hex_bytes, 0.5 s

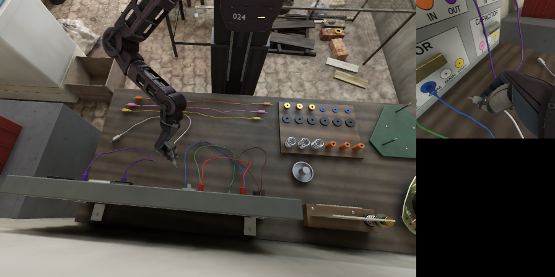R -146 670 187, 37 74 -56, -93 29 -23, 2, tips 11 27 105, 13 46 106, 6 37 54, -9 35 48, -19 34 44. Base. Camera 739, -2 93 36, 100 3 0

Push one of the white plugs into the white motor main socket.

7A887C91588369D245FFF7FF7DB8097FF81C8018007FC80D8017F181580980080E800800800
